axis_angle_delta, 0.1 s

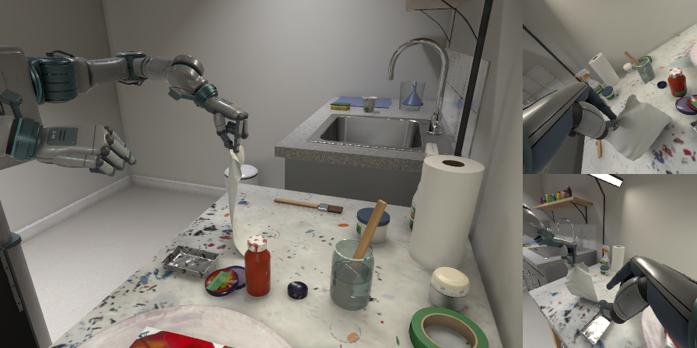R 415 79 270, -6 68 -73, 87 39 30, 9, tips 15 28 122, 15 67 123, 6 37 87, -9 32 78, -19 32 71. L 484 364 226, 17 -7 -98, -96 -22 -15, 0, tips 14 -41 123, 19 -51 120, 7 -33 71, -8 -29 64, -17 -31 57. Camera 916 -322 476, -43 82 -37, 89 46 -2

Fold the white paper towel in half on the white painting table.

right position: 0.0 0.0 0.0; thumb: 0.0 -0.1 0.0; index: 0.0 0.0 0.0; middle: 0.0 0.0 0.1; ring: 0.0 -0.1 -0.1; little: 0.0 0.0 0.1
left position: 2.0 0.8 2.2; rotation: 0.81 -0.59 0.00 1.1; gripper: 0.0; thumb: 0.3 -1.5 -0.6; index: 0.1 0.8 -0.3; middle: 0.0 0.0 -0.1; ring: -0.1 -0.1 -0.1; little: 0.1 0.0 0.1
